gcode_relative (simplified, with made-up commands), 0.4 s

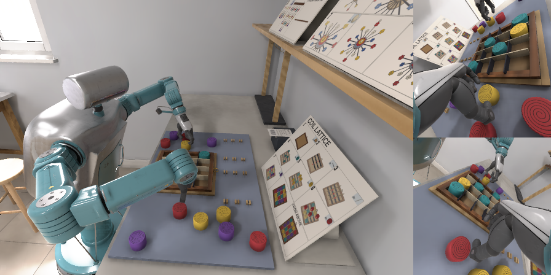R 572 -222 72, -2 0 -100, 4 100 0, 33, tips 15 13 109, 15 80 110, 6 43 74. L 506 133 50, 0 0 -100, -73 68 0, 32, tips 15 -14 109, 15 -80 110, 6 -44 74. Base. Camera 690 -771 616, -8 86 -51, 100 10 1

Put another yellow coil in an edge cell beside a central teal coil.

T1 G91 G1 X48.8 Y-62.3 Z-9.5 A0.1 B-0.6 C-20.0 S32.7
T2 G91 G1 X0.0 Y0.0 Z0.0 A0.0 B0.0 C0.0 S32.7
